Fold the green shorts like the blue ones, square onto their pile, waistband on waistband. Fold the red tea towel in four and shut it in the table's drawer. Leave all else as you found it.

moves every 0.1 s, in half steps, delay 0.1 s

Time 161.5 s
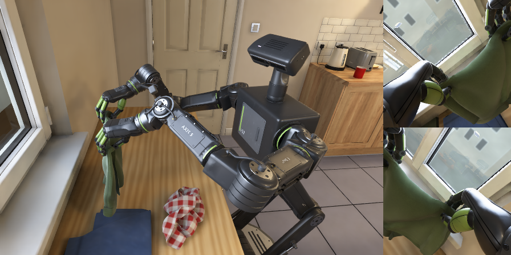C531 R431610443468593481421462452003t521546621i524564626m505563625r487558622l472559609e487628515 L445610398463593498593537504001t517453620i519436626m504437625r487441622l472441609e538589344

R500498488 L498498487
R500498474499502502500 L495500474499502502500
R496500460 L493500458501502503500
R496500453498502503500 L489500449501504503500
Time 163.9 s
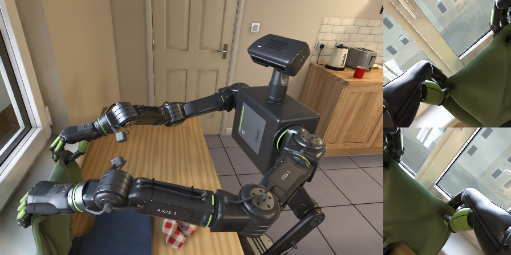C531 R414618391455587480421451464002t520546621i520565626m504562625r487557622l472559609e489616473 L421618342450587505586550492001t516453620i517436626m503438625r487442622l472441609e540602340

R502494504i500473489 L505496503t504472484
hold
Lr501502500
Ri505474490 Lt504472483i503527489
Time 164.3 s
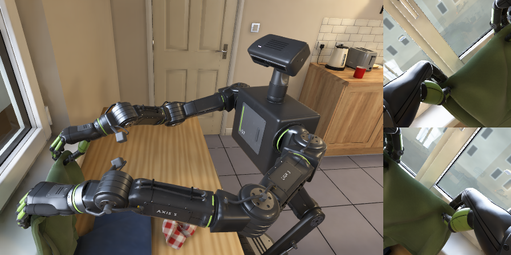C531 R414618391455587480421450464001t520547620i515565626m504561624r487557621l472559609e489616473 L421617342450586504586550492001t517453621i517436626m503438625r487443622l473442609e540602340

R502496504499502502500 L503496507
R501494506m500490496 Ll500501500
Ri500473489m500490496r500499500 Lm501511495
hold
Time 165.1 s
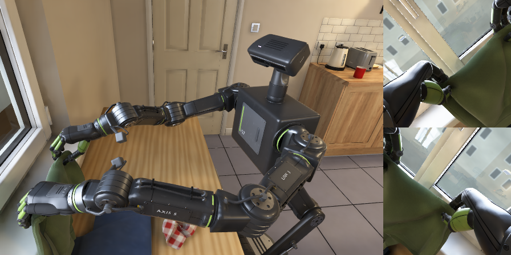C531 R413617391454586480421450465000t521547621i515565626m504559624r487556621l472558609e489616473 L421617342450587504586550492001t518453621i519436626m503438625r488443622l473443609e540602340

hold
hold
hold
hold
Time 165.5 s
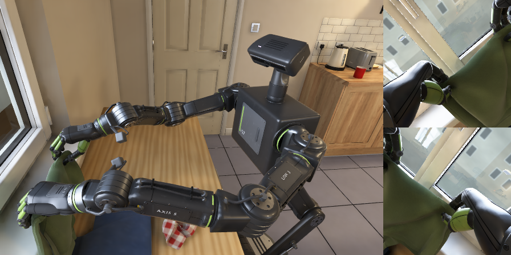C531 R413617391454586480421450465000t521547621i515565626m504559624r487556621l472558609e489616473 L421617342450587504586550492001t518453621i519436626m503438625r488443622l473443609e540602340

hold
hold
hold
hold
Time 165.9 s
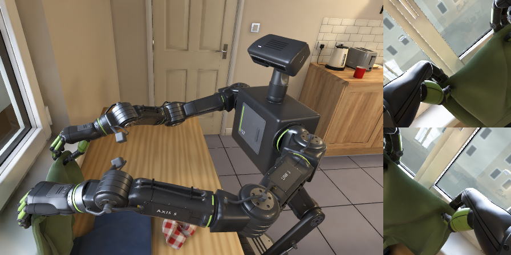C531 R413617391454586480421450465000t521547621i515565626m504559624r487556621l472558609e489616473 L421618342450587504586550492001t518453621i519436626m503438625r488443622l473443609e540602340

hold
hold
hold
hold
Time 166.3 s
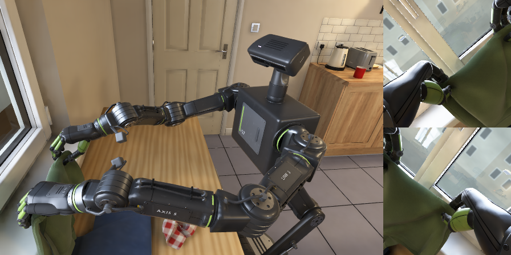C531 R413617391454586480421450465000t521547621i515565626m504559624r487556621l472558609e489616473 L421617342450587504586550492001t518453621i519436626m503438625r488443622l473443609e540602340

hold
hold
hold
hold
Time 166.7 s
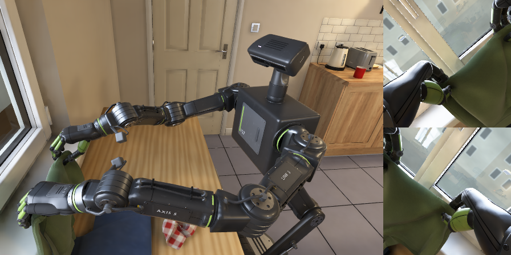C531 R413617391454586480421450465000t521547621i515565626m504559624r487556621l472558609e489616473 L421618342450587504586550492001t518453621i519436626m503438625r488443622l473443609e540602340

hold
R502498504 L502496504
R496500502 L496498502
R490504501e501488498 L491502504
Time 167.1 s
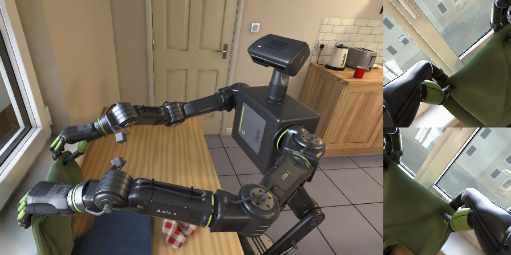C531 R413618391454586480421450465000t521547621i515565626m504559624r487556621l472558609e489616473 L421618342450586504586550492001t518453621i519436626m503438625r488443622l473443609e540602340

R490512501e499488502 L491512504
R494520506e499500502 L496518502
R509522505499500497500e500510504 L510522504
R520520505 L520520505498500499500
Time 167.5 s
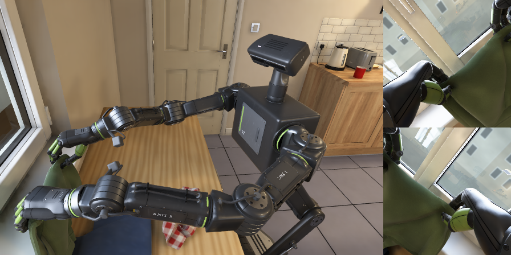C531 R412622391455587480421450465000t521547621i515565626m504559624r487556621l472558609e489616474 L419622342450587504586550492001t518453621i519436626m503438625r488443622l473443609e539604341

R529518506502500497500 L529518506499500494500
R531516507502500497500 L531514507
R528518508502500497500 L530518509500500496500
R524522507500500496500 L525522508500500496500e516498486
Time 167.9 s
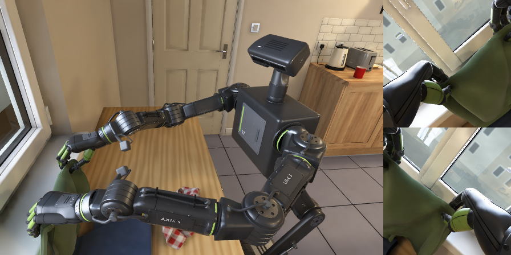C531 R418627392457588481420453464000t521547621i515565626m504559624r487556621l472558609e488621477 L425627343453588504588547492001t518453621i519436626m503438625r488443622l473443609e544606336

R522524506500500496500 L524522507500500496500e513500489
R522526506502500497500 L522522506499500497500
R520524505502500497500 L522526506498500496500
R520528505503500495500 L522526506499500494500
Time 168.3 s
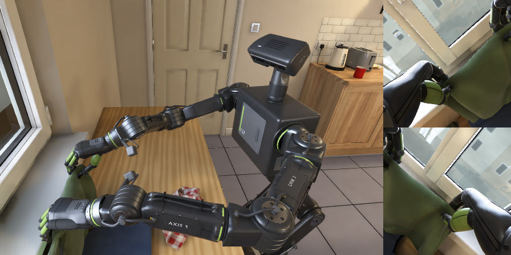C531 R422633392459590482418456464000t521547621i515565626m504559624r487556621l472558609e489625479 L430633344455589503589545492001t518453621i519436626m503438625r488443622l473443609e548607333

R520526505 L520526505500500496500
R517526506500500496500 L517526506500500496500
R513520506500500496500 L513522506
R509514505 L510514506499500497500
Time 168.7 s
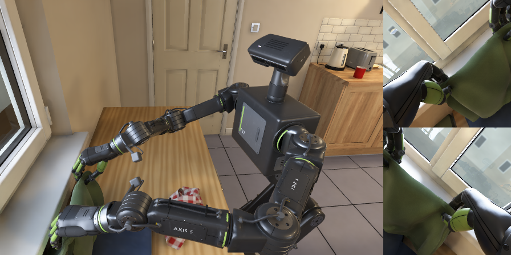C531 R426639393462591483417459463000t521547621i515565626m504559624r487556621l472558609e490629480 L433639345458591504590542492001t518453621i519436626m503438625r488443622l473443609e551609332

R505506503501500498500
hold
hold
hold
hold
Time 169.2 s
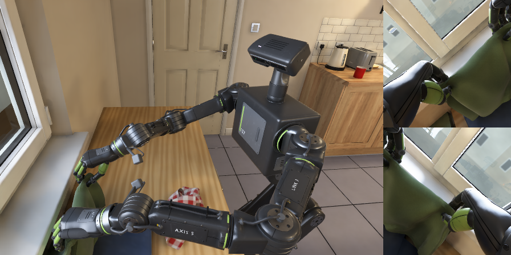C531 R426640393463591483417459463000t521547621i515565626m504559624r487556621l472558609e490629480 L434640345459591504591541492001t518453621i519436626m503438625r488443622l473443609e551609332

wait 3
R510500504 L510502504
R517506506 L517508506498500499500
R524514507501502498500 L525512506499500497500
R528518508 L531514507
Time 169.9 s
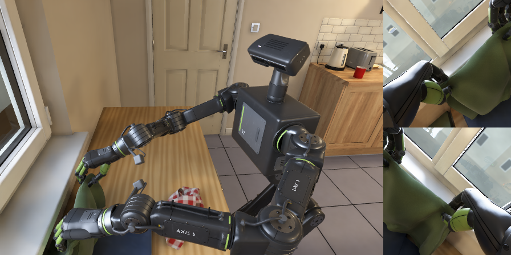C531 R428642393463591483417460463000t521547621i515565626m504559624r487556621l472558609e490631481 L436642345460591503591540492001t518453621i519436626m503438625r488443622l473443609e553609330

R534518506501500498500 L533518508499500497500
R534520506 L534522506
R531520507499500497500 L531522507499500497500
R528522508500500496500e502512508 L531520507
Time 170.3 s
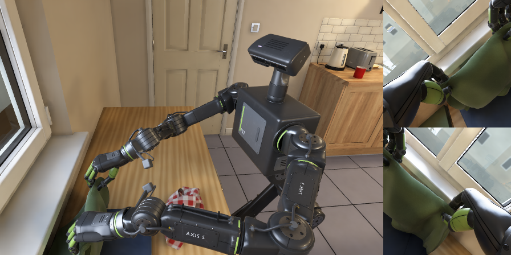C531 R435647394464592484416461463000t521547621i515565626m504559624r487556621l472558609e492636483 L443647346461592503592539492001t518453621i519436626m503438625r488443622l473443609e559611327

R528522508502500497500 L531520507499500497500e520504491
R529520506 L528522508500500496500e519502493
R532520505501500498500 L528520508e516502493
R531522507502500497500 L530522509
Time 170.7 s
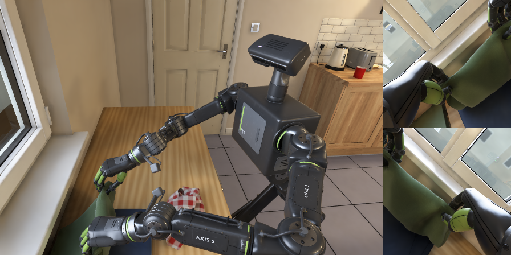C531 R441652395466593485415463462000t521547621i515565626m504559624r487556621l472558609e493640485 L449652347463593503593537492001t518453621i519436626m503438625r488443622l473443609e563612325

R528522508 L529522506499500497500
R526524507499500497500 L529522506
R526524507499500497500 L529522506499500497500
R528524508502500497500 L528524508499500497500
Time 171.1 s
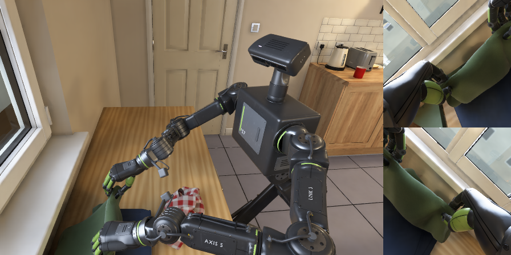C531 R447658396468594485415465462000t521547621i515565626m504559624r487556621l472558609e495644487 L455658348465593503593536492001t518453621i519436626m503438625r488443622l473443609e568614324

R529524506 L528524508499500497500
R527524505501502498500 L528522508499500497500
R529524506 L528524508
R529524506501500498500 L527524505499500497500
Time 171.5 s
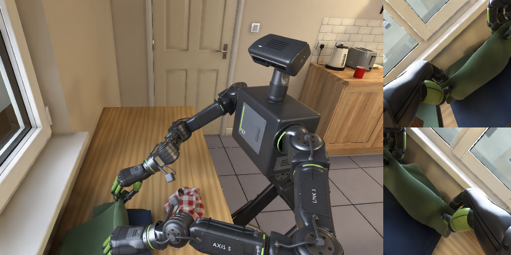C531 R453663397469594486414466462000t521547621i515564626m504559624r487556621l472558609e497648488 L461663349466594502594534492001t518453621i519436626m503438625r488443622l473443609e572616323

R526526507502500497500 L526524507
R525526506 L524524507501500498500
R523526505499500497500 L525526506500500496500
R523526505500500496500e506510506 L525526506
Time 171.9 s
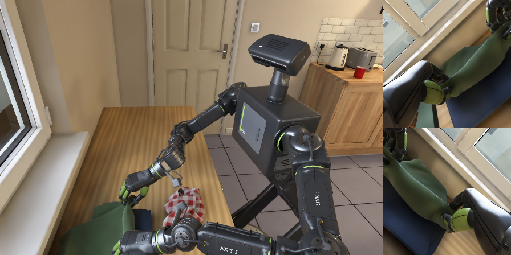C531 R459670398471595487413468462000t521547621i515564626m504559624r487556621l472558609e500652489 L467670350468595503594532492001t518453621i519436626m503438625r488443622l473443609e576618322

R525526506 L524526507499500497500
R524526507501500498500 L522526506
R517522506501500498500 L518520504
R512514503501500498500 L516514505499500497500
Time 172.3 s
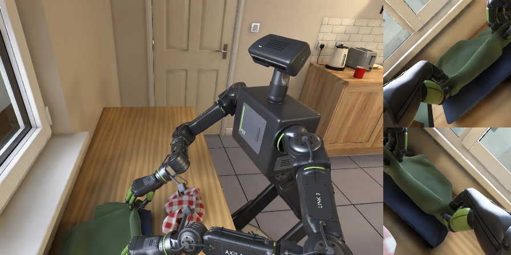C531 R464676399473595488413470461000t521547621i515564626m504559624r487556621l472558609e502654491 L471676351470595502595530492001t518453621i519436626m503438625r488443622l473443609e579620322

R508508502 L510506504
hold
hold
hold
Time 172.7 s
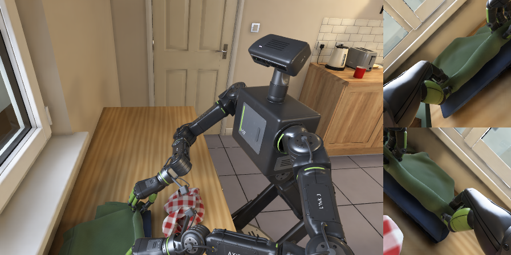C531 R465678399473596488413471461000t521547621i515564626m504559624r487556621l472558609e502655491 L473678351471596502595529491001t518453621i519436626m503438625r488443622l473443609e579620322

hold
L501498503
hold
L500498500
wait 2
L502498504
R503498502
R511500502501500498500 L511500502
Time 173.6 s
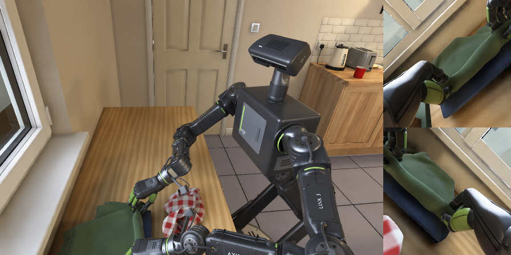C531 R465678399473596488413471461000t521547621i515564626m504559624r487556621l472558609e502655491 L473678351471596502595529491001t518453621i519436626m503438625r488443622l473443609e579620322

R519500500500500496500 L518500502499500497500
R522500499500500496500 L521500501499500494500
R519502500502500497500 L519500500499500494500
R513502501 L513500501
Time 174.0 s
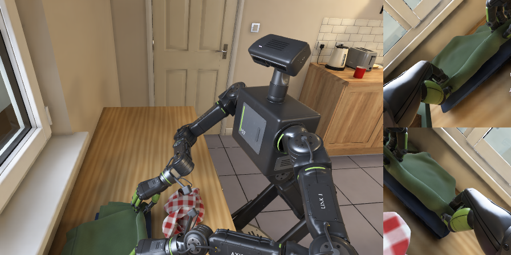C531 R469678399476596489412473461000t521547621i515564626m504559624r487556621l472558609e503656490 L476678350474596502596527491001t518453621i519436626m503438625r488443622l473443609e581620321

hold
Rt500528483
hold
R501498503499500497500i504475490 L502498501499500497500i500527489r500502499
R505496503505500489500t498519490i505478492m501494498r500501500l500502500 L505496503499500490500t501481489i501521492m501509496r500500499l500498500
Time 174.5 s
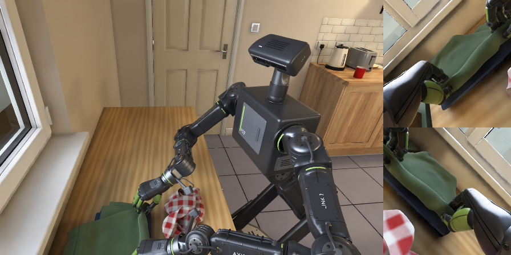C531 R469678399476597489412474460000t521547621i515565626m504559624r487556621l472558609e503656490 L477678350474597502596526491001t518453621i520436626m503438625r488443622l473443609e582619321

R508494502509502482500t496498500i505489497m500501500r500506501l500507500 L509494505498500480500t497501500i499509497m501502499r500495499l499493500
R511494502509502477500t495480503i505503499m500509501r501510500l500512500 L509492505497500475500t494520503i496496499m501493500r500488499l498487500
R511492502509500477500t493477503i502505499m500510500r501510500l500511500 L510492504497500475500t495522503i497494499m501492500l499489500e473478502
R506494501507500485500t494479502i502508500m500509501r500509500l501508500 L507494504498500485500t497521502i498492500m500492500r500492500l501492500
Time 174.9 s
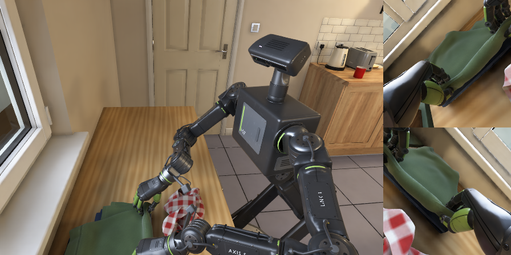C531 R471678399490599495409489460014t518535623i520564625m504565625r488563621l472566609e502654485 L479678351489599501599511491015t516465623i522436625m504435625r488435621l471434609e577616321

R501496503502500492500t497490501m500503501 L502494504500500493500t498511500i498495500m500497500
Rt499499500i500501500 L501498503500500496500t500502500i500499500
R499496502501500498500t501503500m500499500 L499496502499500497500t501497500m500501500
R499496502502500497500 L501496503499500497500t501496500r500504500l500503500
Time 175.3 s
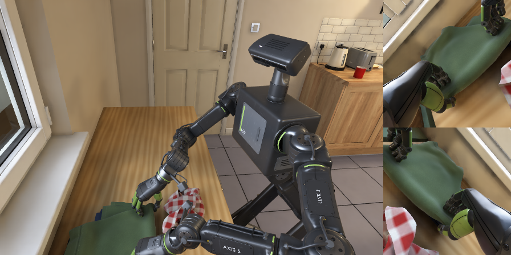C531 R472678399496600498409495459033t514522625i521570625m504570626r487570622l473572609e502653484 L479678351495600500599505491034t514479624i521430625m504430625r488430621l473429609e575615322

Ri500499500 L501496503499500497500t501490498i500504499m500502499r500505500l500505500
R501498503501500498500t500501500 L501498503499500497500t501485497i500507499m500504499r500505500
R501498503502500497500 L501498503499500497500
R502498501500500496500 L501496503498500496500t500494499r500502500l500502500
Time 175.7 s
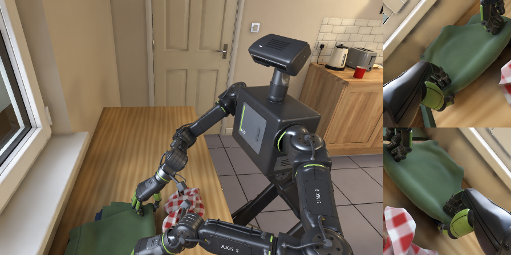C531 R472677399498600499409498459030t515524625i521569625m504570626r487570622l473572609e502652484 L480678351498600500600502491019t516467623i521435625m504433624r488435621l473433609e574615322

R502498501500500496500 L501496503499500494500t500499500r500502500l500502500
R508498502502500497500 L508496502499500494500t500503501i499500500m500500501r500500501l499500500
R514496504503500495500 L516496505499500494500t499507502i500497501m500498501r500496500l500496500
R520496505501500494500 L518496504500500493500t499510502i500495501m500497501r500494500l500493500
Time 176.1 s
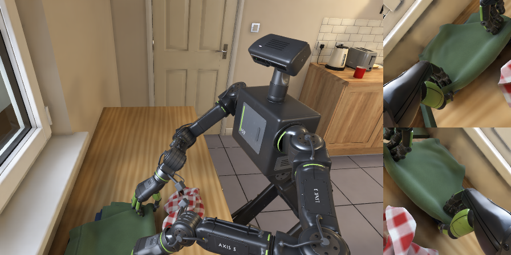C531 R473677399501600501409501459030t515524625i521569625m504570626r487570622l473572609e502652483 L480677351501600499600499491018t516467623i521435625m504433625r488436622l472434609e574614322

R520496505501500494500t500499500i500501500l500501500 L518496504500500493500m500497500r500494500
R518496504503500495500 L517496506500500493500i500497500
R518496504504500493500m500501500r500501500e497494493 L517496506500500493500m500499500r500498500l500498500
R518496504502500492500 L518496504499500494500t500501500l500499500
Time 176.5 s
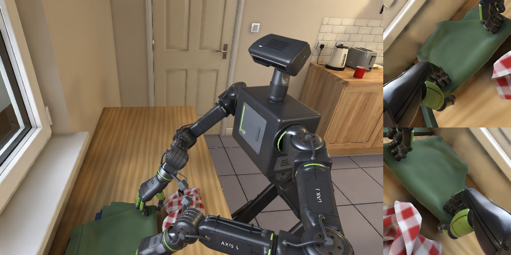C531 R477677400506600503409506459032t515524625i521571625m504570626r487570622l473573609e502652482 L484677352507600499599493491031t515476625i521430626m504430625r487429622l472428609e575613322

R516492505t500498500i500502500m500503500r500503500l500502500 L518492504499500494500t500503500i500498500m500498500r500498500l500497500
R517476503499500502500r500502500 L517476506499500502500l500498500
R518462504496500510500t500496500i500503500m500503500r500503500l500504500 L518460504501500510500t501504500i500497500m500496500r500496500l500496500
R517452506494500513500i500502500e483482504 L518454504502500513500r500497500
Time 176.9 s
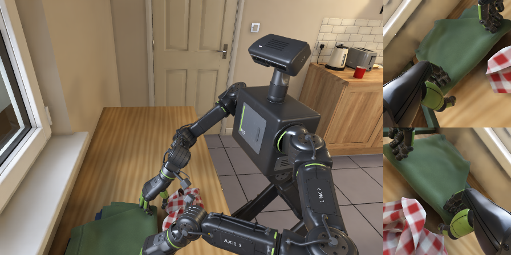C531 R481674400507600503409508460035t515522625i521572625m504573626r487573622l473574609e502651481 L488674352507600499599493491035t514478625i521428626m504428625r487428622l472425609e579612320

R517452510495500511500t500497500i500503500m500503500r500503500l500503500e473468509 L520452505502500513500t500503500i500497500m500497500r500497500l500497500
R518450528495500509500e466460524 L520450510501500510500m500498500
R517448548496500507500t500497500i500503500m500503500r500503500l500502500e462456540 L522448514500500507500t500503500i500497500m500498500r500498500l500498500
R518448558497500505500l500502500e461450544 L525448517501500506500m500498500
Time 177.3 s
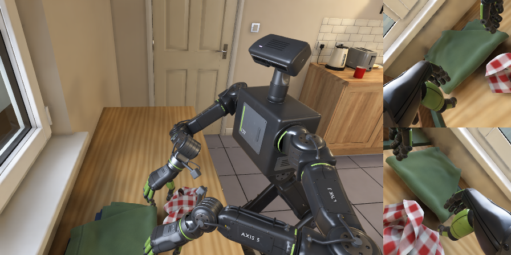C531 R484663404498600499409498459042t515519625i521575625m504576626r487576622l473578609e495643487 L492663353498600500600502491042t515481625i521425626m504425625r487424622l472422609e587609319

R518448558498500503500t500497500i500502500m500502500r500503500l500503500e464444544 L526448518501500506500t500503500i500498500m500497500r500497500l500497500
R518446558500500504500e466440545 L526448516500500504500m500498500l500498500
R520446559500500504500t500498500i500502500m500502500r500502500l500502500e468434544 L526448516500500504500t500503500i500498500m500498500r500497500l500497500
R520448559498500503500e475434545 L526446516501500506500
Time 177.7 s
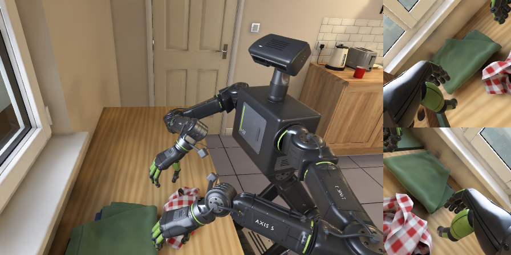C531 R488652417494600497409493460047t514516625i521578625m504578626r487579622l473581609e487630497 L497652357494600500599506491047t515484625i521423626m504422625r487421622l472419609e592606319

R518450555498500503500l500501500e479432541 L526450516501500506500
R511470535e488456528 L516470512
R504488512
hold
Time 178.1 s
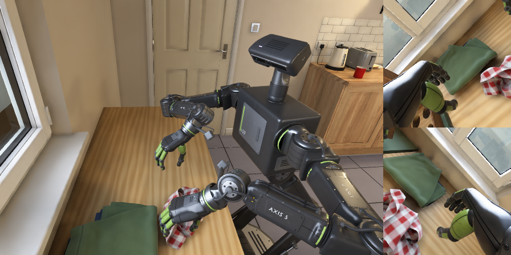C531 R491644426492600496409491460049t514515625i521579625m504579626r487579622l473582609e484621504 L501644359491600501599509492050t515486625i521421626m504421625r487420622l472418609e596604319

hold
hold
hold
hold
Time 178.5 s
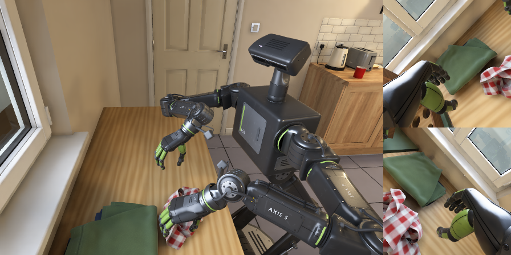C531 R490644425492600496409491460049t514515625i521579625m504579626r487579622l473582609e484621503 L501644359491600501599509491050t515486625i521421626m504421625r487420622l472418609e595604319

L502496504
hold
L501496503
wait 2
B497502499
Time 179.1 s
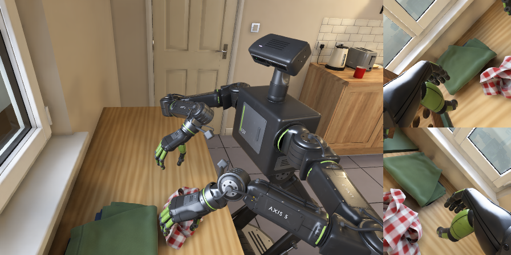C531 R490644425492600496409491460049t514515625i521579625m504579626r487579622l473582609e484621503 L501644359491600501599509491050t515486625i521421626m504421625r487420622l472418609e595604319

B489505496
B477511491
B465516487
B456521484
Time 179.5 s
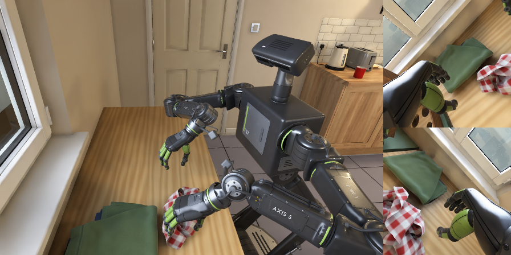C531 R499644427492600496408492462049t514515625i521579625m504579626r487579622l473582609e496621504 L508644360492600501599508489050t515486625i521421626m504421625r487420622l472418609e603604317

B449524481
B446526479
B445526479
B447525480
